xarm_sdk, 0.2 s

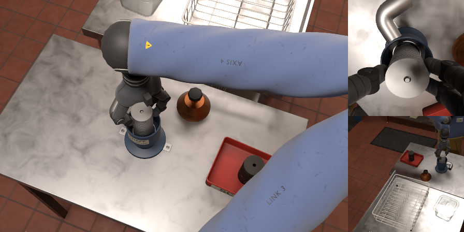R 529 -362 1035, 0 0 -100, 28 -96 0, 46, tips 0 -35 176, 15 33 178, -15 34 178. Camera 87 -288 1918, 42 -16 -90, -31 -95 2
arm.set_servo_cartesian([528.5, -361.9, 1034.9, 180.0, 0.2, 16.3])
arm.set_gripper_position(254)
arm.move_thumb(0.0, -34.7, 175.7)
arm.move_index(15.2, 33.0, 177.8)
arm.move_middle(-15.2, 33.6, 177.7)

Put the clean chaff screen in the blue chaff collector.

arm.set_servo_cartesian([529.1, -362.2, 1033.1, 180.0, 0.2, 16.3])
arm.set_gripper_position(173)
arm.move_thumb(0.0, -6.8, 166.1)
arm.move_index(15.2, 10.3, 171.5)
arm.move_middle(-15.2, 11.3, 171.3)
